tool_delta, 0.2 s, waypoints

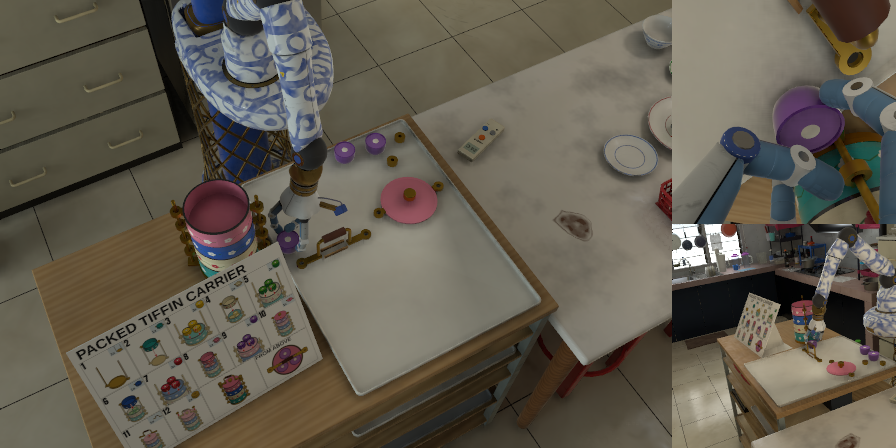R -102 1383 880, -16 97 -16, -68 -23 -69, 51, tips 0 29 102, 32 18 147, -32 17 147. Base. Camera 1419, -1 84 55, 100 1 0

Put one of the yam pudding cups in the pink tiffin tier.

R500500500500500500484i487494497m512496498
